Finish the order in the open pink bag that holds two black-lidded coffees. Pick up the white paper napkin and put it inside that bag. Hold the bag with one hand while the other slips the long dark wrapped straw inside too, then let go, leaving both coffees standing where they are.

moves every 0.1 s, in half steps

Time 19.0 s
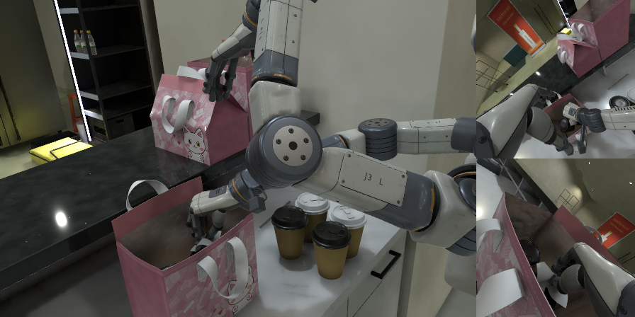C524 R471627428469595501405469503000t514536625i521549625m503546625r487547621l473549609e572584451 L502546423499600500573501431096t515512623i521394624m504394625r487393622l472396602e511549363

hold
hold
hold
hold
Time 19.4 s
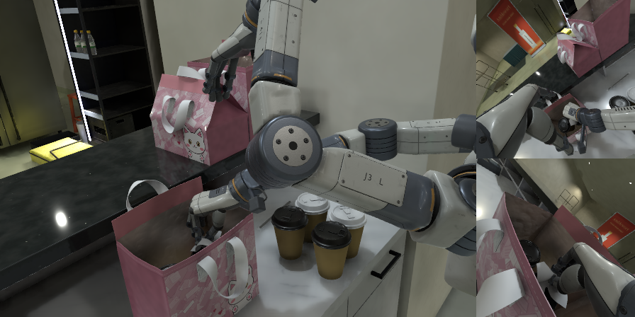C524 R471627428469595501405469503000t514536624i521549625m503546625r487547621l473549609e572584451 L502546423499600500573501431096t515512623i521394624m504394625r487393622l472396602e511549363

hold
hold
hold
hold
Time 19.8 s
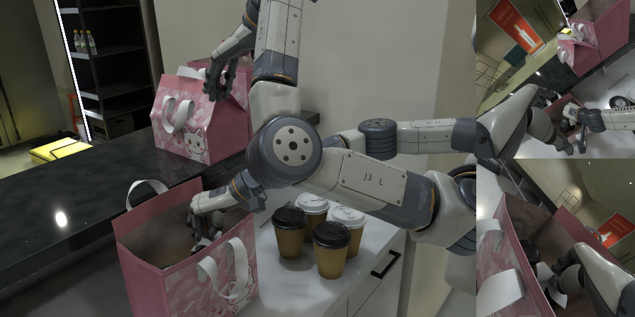C524 R471627428469595501405469503000t514536624i521549625m503546625r487547621l473549609e572584451 L502546423499600500573501431096t515512623i521394624m504394625r487393622l472396602e511549363

hold
hold
hold
hold
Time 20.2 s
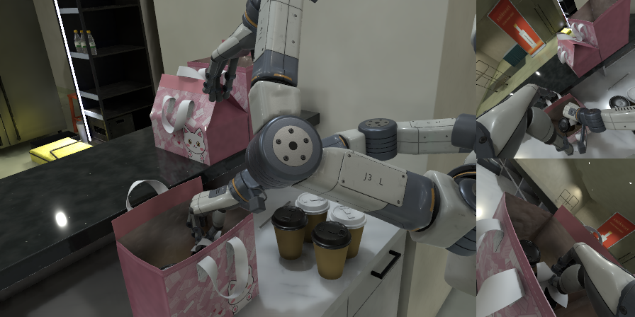C524 R471627428469595501405469503000t514536624i521549625m503546625r487547621l473549609e572584451 L502546423499600500573501431096t515512623i521394624m504394625r487393622l472396602e511549363

hold
hold
hold
hold
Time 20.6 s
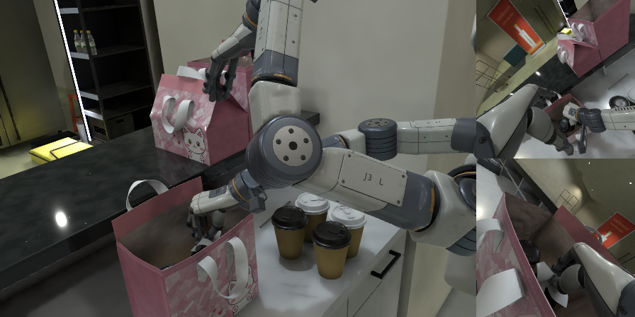C524 R471627428469595501405469503000t514536624i521549625m503546625r487547621l473549609e572584451 L502546423499600500573501431096t515512623i521394624m504394625r487393622l472396602e511549363

hold
hold
hold
hold
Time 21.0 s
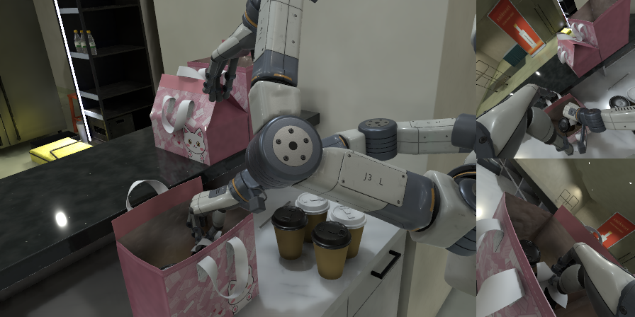C524 R471627428469595501405469503000t514536624i521549625m503546625r487547621l473549609e572584451 L502546423499600500573501431096t515512623i521394624m504394625r487393622l472396602e511549363

hold
hold
hold
hold
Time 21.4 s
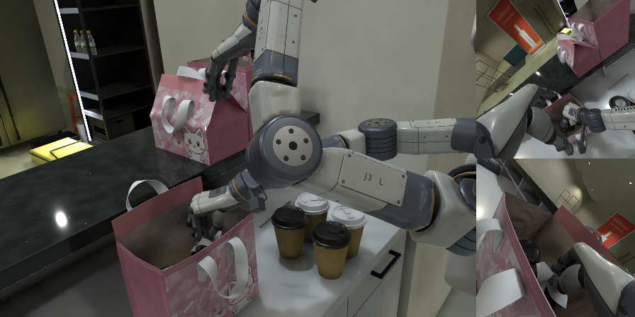C524 R471627428469595501405469503000t514536624i521549625m503546625r487547621l473549609e572584451 L502546423499600500573501431096t515512623i521394624m504394625r487393622l472396602e511549363

hold
hold
hold
hold
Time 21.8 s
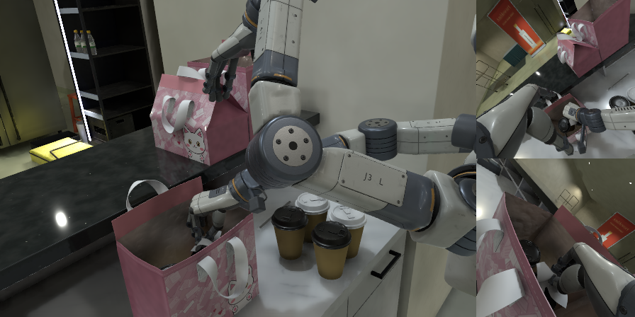C524 R471627428469595501405469503000t514536624i521549625m503546625r487547621l473549609e572584451 L502546423499600500573501431096t515512623i521394624m504394625r487393622l472396602e511549363

hold
hold
hold
hold
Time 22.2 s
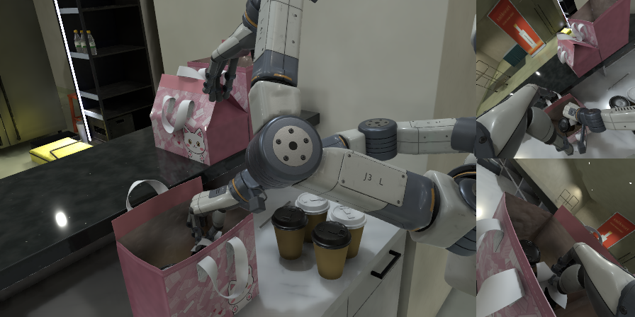C524 R471627428469595501405469503000t514536624i521549625m503546625r487547621l473549609e572584451 L502546423499600500573501431096t515512623i521394624m504394625r487393622l472396602e511549363

hold
hold
hold
hold
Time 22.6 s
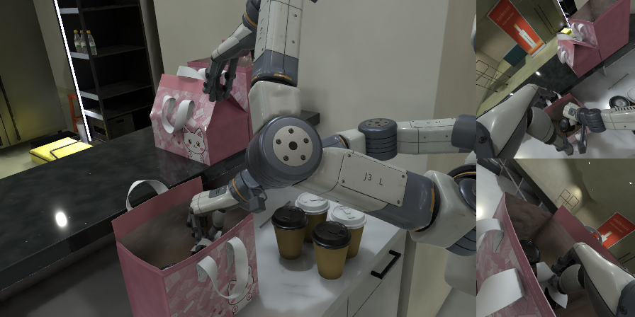C524 R471627428469595501405469503000t514536624i521549625m503546625r487547621l473549609e572584451 L502546423499600500573501431096t515512623i521394624m504394625r487393622l472396602e511549363

hold
hold
hold
Rt502514495i499493497m501497498r500501500l499501500 L492502493t500492501i500507501m500508500r500508500l500506503
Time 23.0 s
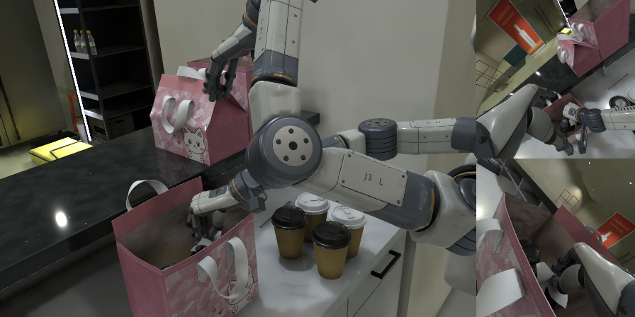C524 R471627428469595501405469503000t514536624i521549625m503546625r487547621l473549609e572584451 L502546423499600500573501431096t515512623i521395624m504394625r487393622l472396602e511549363

Rt501506498i500501500m500506500r499508501l498508501 L483504485t500489501i500512501m500512500r500512500l500509505e500502481
Rt501493500i501515502m500516501r499521502l498519501 L475506476t500487501i500514501m500512500r500512500e502502466
Rt501486500i500521501m500527502r499522500l499522500 L469506470t500488500i500511500m500512500r500512500l501506503e504500463
Rt501484500i500522499m500520500r501516500l501515499 L466506468t500488500i500511500m500512500r500512500l501509503e504502463
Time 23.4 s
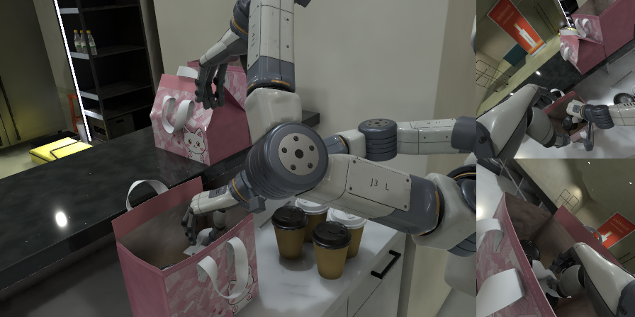C524 R471627428469595501405469503023t515528624i521564627m504567627r486567622l471568610e572584451 L496547417499600500573500431071t515496624i521411626m504410625r488409622l472406607e512550357

Rt500490500i500513498r501508499l501507499 L463506468t500488500i500511500m500512500r500512500l501510502e503502464
Ri500505499l502505499 L465508469t500488500i500511500m500512500r500512500l500511501e504502467
R500500500 L466508468t500496500i500501500m500501500r500506500l500507500e503506472
R500490500 L468510469t501482497i500509499m500504499r500505500l500507500
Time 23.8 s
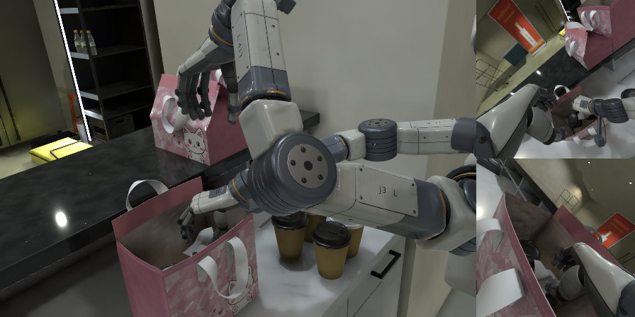C524 R471627428469595501405469503036t515521624i521572625m504572625r487572622l473575609e572584451 L488549411499600500573500431050t515485624i521420626m504420625r488422622l473418609e512551350

R500476500l500501500 L468512471t500498500i500504500m500505500r500503500l500505500
R500464500 L472518474t500498500m500505500r500503500
R503450499 L475524476t500500501i500502500m500501500
R505430503501500503500 L477532479t500501500i500501500m500501500
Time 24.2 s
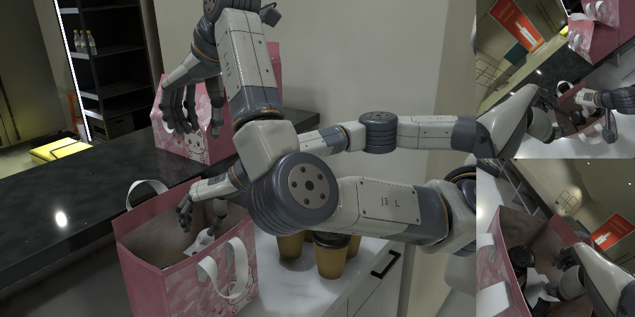C524 R471618428469595501405469503037t515521624i521572625m504572625r487572622l473575609e573580452 L482553405499600500573501431039t515479624i521426625m504424625r488425622l473423609e512554345

R508414507500500504500 L478540482i500500499
R512414514499502502500 L485552486499500497500i500499500
R521424524498506499500e517446526 L490564489
R533454541498510496500e524458542 L497578498500500500500
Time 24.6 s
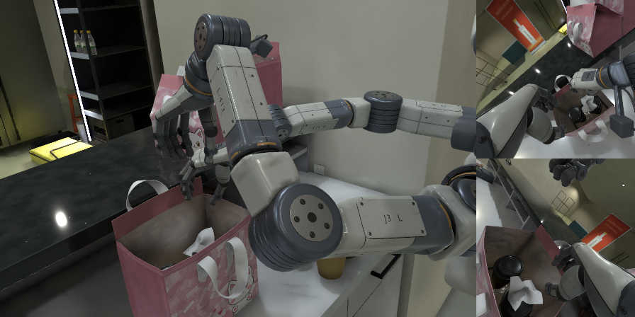C524 R475601432468595502405468506036t515521624i521572625m504572625r487572622l473575609e575570457 L479565403500600500573500431040t515480624i521426625m504426625r488425622l473423609e512561339

R545478560496516491500e530472551 L505592503
R553494571494520487500 L508600507
R555500575495520485500 L508600507
R558504577495520485500 L508602507
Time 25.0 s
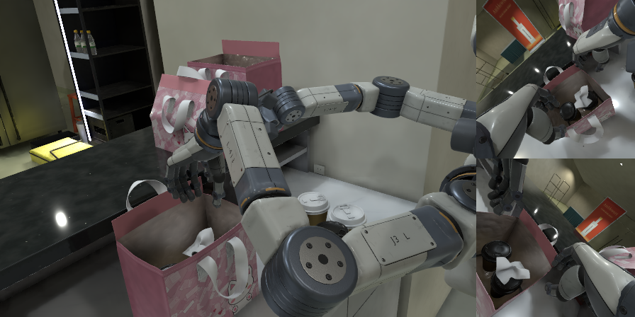C524 R487599447477597502405477520036t515521624i521572625m504572625r487572622l473575609e582565469 L480587404500600500573500431040t515480624i521426625m504426625r488425622l473423609e514570331

R554504573495518485500 L509596505
R544504562497516486500 L507582504
R532502543497512489500 L503556502
R517502522 L502530501
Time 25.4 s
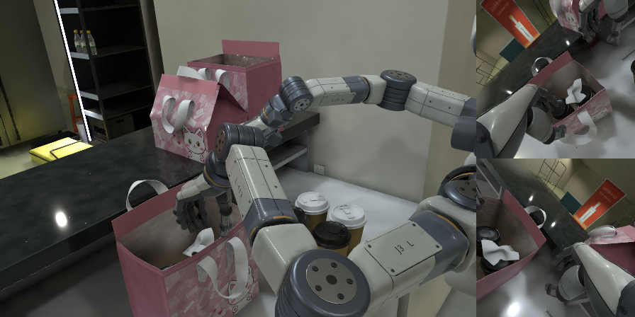C524 R496600459485599502406485531036t515521624i521572625m504572625r487572622l473575609e589564476 L481602405500600500573500431040t515480624i521426625m504426625r488425622l473423609e516575326

hold
hold
hold
hold
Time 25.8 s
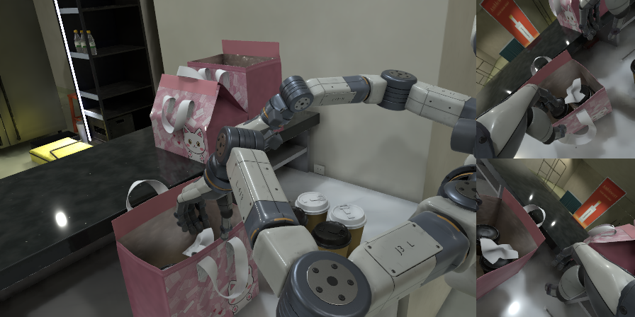C524 R496600459485599502406485531036t515521624i521572625m504572625r487572622l473575609e589564477 L482603405500600500573500431040t515480624i521426625m504426625r488425622l473423609e517575325

hold
hold
hold
hold
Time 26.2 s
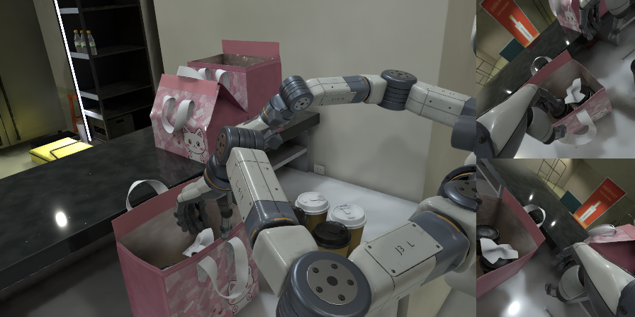C524 R496600459485599502406485531036t515521624i521572625m504572625r487572622l473575609e589564477 L482603405500600500573500431040t515480624i521426625m504426625r488425622l473423609e517575325

Rt500499500i500502501m500499500
Rt500493501i499510502m501490494r500495498l500498500
Rt500481501i497521501m501475477r501478485l503485496
Rt500472500i495526499m502475462r502468464l506467480
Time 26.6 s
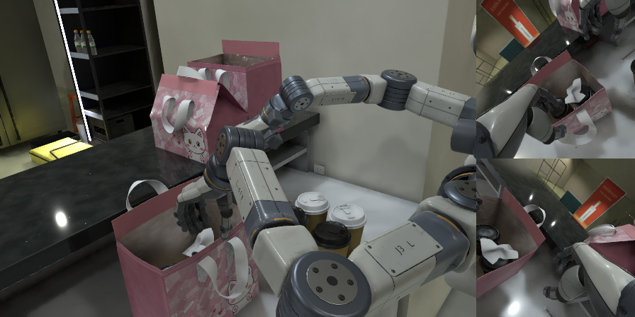C524 R496600459485599502406485531047t515509626i520587627m506554611r488557613l475565607e589564477 L482603405500600500573500431040t515480624i521426625m504426625r488425622l473423609e517575326

Rt500474498i497523497m500483461r503474455l506467462
Ri496514497m500494476r501489464l502481458
Rm501498490l501495474
Rm501500494r500499493l501500490
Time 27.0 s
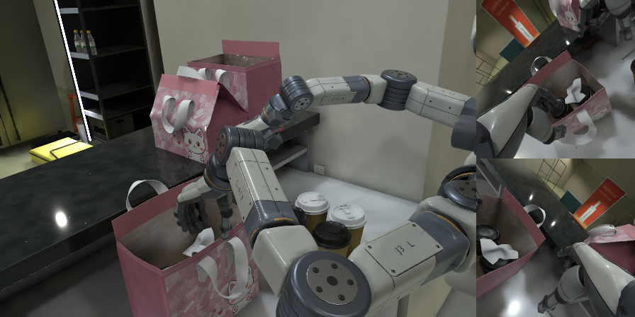C524 R496600459485599502406485531071t515488623i516605624m506543579r490539570l478538564e589564477 L482603405500600500573500431040t515480624i521426625m504426625r488425622l473423609e517575326

Rr500501496l500500496
Rr500502496l500501497
Rm500500499l500501497
Rt500504501i500496501 Lt500498500i500502500m500502500r500503500l500503500
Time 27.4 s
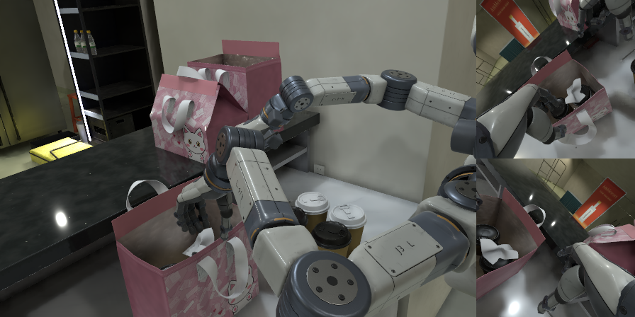C524 R496600459485599502406485531072t515488623i515606624m506544575r490540566l478539560e589564477 L482603405500600500573500431040t515480624i521426625m504426625r488425622l473423609e517575326

R504508509500502500500t500516501i500482499 L500510500t500496500i500505500m500505500r500505500l500505500
R507522523499506497500t500516500i500483498 L500522500r500505500l500505500
R512540538500510493500t500513497i500486492 L500538500t500497500i500505500m500505500r500505500l500505500
R515554549501512491500t500509491i501487484 L500552500t500497500i500505500m500505500r500505500l500505500
